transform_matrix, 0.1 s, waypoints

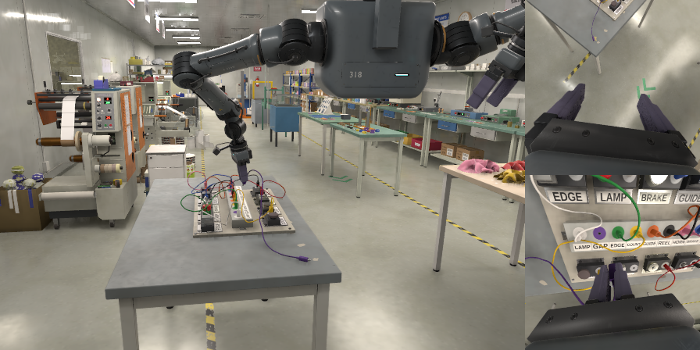R -312 -392 1007, -15 14 -98, -95 -28 11, 13. L 307 182 1352, -41 -29 -87, -57 82 0, 94. Base. Camera 1237 -397 1408, -97 5 -24, 5 100 1
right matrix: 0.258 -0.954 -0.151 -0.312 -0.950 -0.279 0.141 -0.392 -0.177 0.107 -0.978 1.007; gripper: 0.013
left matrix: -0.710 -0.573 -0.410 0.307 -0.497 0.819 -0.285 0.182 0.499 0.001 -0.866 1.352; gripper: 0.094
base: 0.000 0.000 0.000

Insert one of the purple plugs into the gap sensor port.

right matrix: 0.313 -0.932 -0.183 -0.384 -0.880 -0.357 0.313 -0.334 -0.357 0.063 -0.932 1.006; gripper: 0.000
left matrix: -0.711 -0.572 -0.410 0.307 -0.497 0.821 -0.282 0.182 0.498 0.003 -0.867 1.352
